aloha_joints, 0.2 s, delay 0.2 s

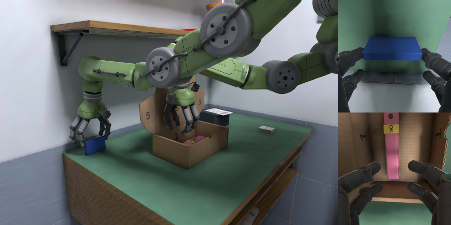R joints -43 -2 59 53 112 144 -18, 441 74 110, 10 -16 -98, -99 -1 -10, 38, tips 18 -27 146, 18 27 147, -18 27 146, -18 -27 146. L joints 6 45 6 41 151 98 57, 705 265 52, 19 1 -98, -5 100 0, 75, tips 19 42 148, 18 -49 148, -18 -54 147, -18 54 147. Torso joints 685. Base. Camera -45 675 366, 65 -72 -26, -74 -67 1
[0.110, 0.787, 0.106, 0.717, 2.632, 1.704, 0.993, 0.59, 0.019, 0.042, 0.148, 0.018, -0.049, 0.148, -0.018, -0.054, 0.147, -0.018, 0.054, 0.147, -0.750, -0.033, 1.025, 0.916, 1.953, 2.505, -0.305, 0.30, 0.018, -0.027, 0.146, 0.018, 0.027, 0.147, -0.018, 0.027, 0.146, -0.018, -0.027, 0.146, 0.685, 0.000, 0.000, 0.000]

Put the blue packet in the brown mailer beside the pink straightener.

[0.112, 0.723, 0.146, 0.772, 2.608, 1.767, 0.963, 0.48, 0.019, 0.034, 0.148, 0.018, -0.041, 0.148, -0.018, -0.055, 0.147, -0.018, 0.054, 0.147, -0.751, -0.033, 1.025, 0.916, 1.953, 2.505, -0.305, 0.30, 0.018, -0.027, 0.146, 0.018, 0.027, 0.146, -0.018, 0.027, 0.146, -0.018, -0.027, 0.146, 0.685, 0.000, 0.000, 0.000]
